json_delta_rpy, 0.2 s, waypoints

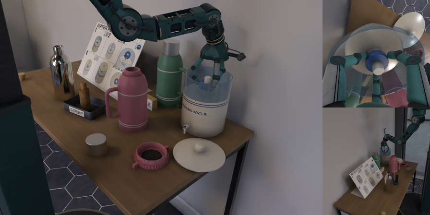R 500 -279 184, -12 4 -99, -95 30 13, 58, tips 0 -36 151, 33 19 152, -33 19 152. Base. Camera -331 -646 571, 72 49 -48, 58 -81 4

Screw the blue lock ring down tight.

{"arm": {"position": {"x": -0.7, "y": 0.3, "z": 0.0}, "rotation": {"roll": 0.0, "pitch": 0.3, "yaw": 23.2}, "grip": 0.46, "thumb": {"thumb_x": 0.0, "thumb_y": -6.3, "thumb_z": 1.6}, "index": {"index_x": 3.3, "index_y": 1.6, "index_z": 0.5}, "middle": {"middle_x": -4.2, "middle_y": 2.3, "middle_z": 0.3}}, "base": {"forward": -0.1, "left": 0.0, "turn_left": 0.0}}
